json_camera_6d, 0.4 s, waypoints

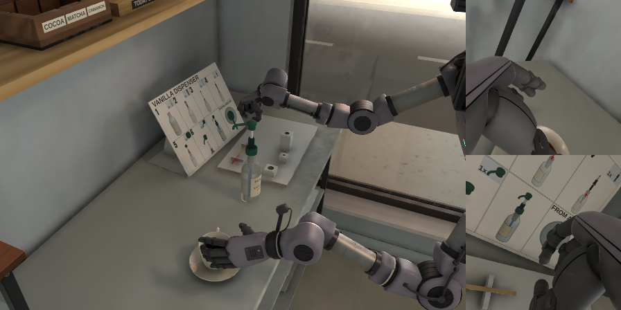R 68 -138 1596, 3 78 62, -70 -42 57, 9, tips 15 29 108, 22 64 110, 5 43 74, -11 40 66, -27 38 59. L -24 203 1048, -50 -7 86, 83 -30 46, 96, tips 15 12 123, 26 -105 125, 5 -106 125, -16 -107 122, -40 -102 103. Base. Camera 1694, 0 -82 -57
{"right": {"position": [0.068, -0.138, 1.596], "rotation": [-0.711, 0.456, -0.536, -0.702, -0.422, 0.573], "gripper": 0.009, "thumb": [0.015, 0.029, 0.108], "index": [0.022, 0.064, 0.110], "middle": [0.005, 0.043, 0.074], "ring": [-0.011, 0.040, 0.066], "little": [-0.027, 0.038, 0.059]}, "left": {"position": [-0.024, 0.203, 1.048], "rotation": [-0.224, -0.951, -0.213, 0.835, -0.300, 0.462], "gripper": 0.096, "thumb": [0.015, 0.012, 0.123], "index": [0.026, -0.105, 0.125], "middle": [0.005, -0.106, 0.125], "ring": [-0.016, -0.107, 0.122], "little": [-0.040, -0.102, 0.103]}, "base": [0.000, 0.000, 0.000]}

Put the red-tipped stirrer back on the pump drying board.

{"done": true}
